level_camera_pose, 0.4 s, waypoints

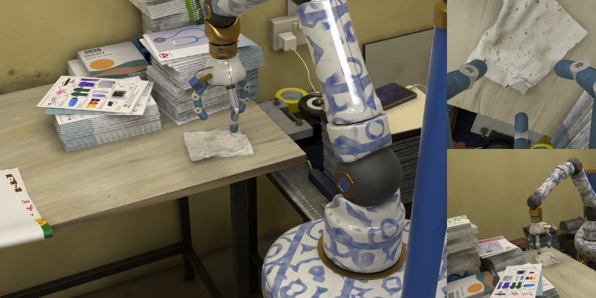R -25 825 1420, 0 100 -1, -33 1 95, 83, tips 0 -50 147, 42 25 147, -42 24 146. Camera 1648, -2 54 84, 100 4 0
R494706605500600499467501595083t500500500i500500500m500500500

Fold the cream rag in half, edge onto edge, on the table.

R486702602500600499511501599108t500489500i511506500m489506500
